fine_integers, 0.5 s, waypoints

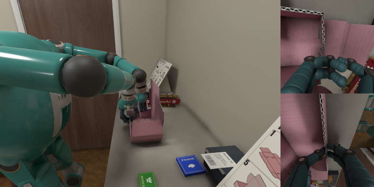R 424 18 50, 0 30 -95, -100 -4 -1, 0, tips 0 -9 144, 12 5 146, -12 5 145. L 506 122 33, 8 18 -98, -6 98 17, 0, tips 0 31 129, 12 21 96, -12 22 91. Base. Camera 430 -646 425, 8 94 -33, 100 -9 -2
42387,1756,5045,-20979,20063,3130,0,0,-868,14426,1152,496,14581,-1151,461,14545,50632,12178,3349,-810,30414,2709,0,0,3085,12928,1152,2132,9608,-1151,2241,9068,0,0,0

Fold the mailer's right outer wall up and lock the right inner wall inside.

42486,1746,4029,-21015,20132,3114,0,0,1856,12792,1151,-1712,13414,-1151,-1625,13317,48924,12224,1792,-692,31332,2959,0,0,3075,12966,1152,2127,9681,-1151,2115,9389,2,-6,-2
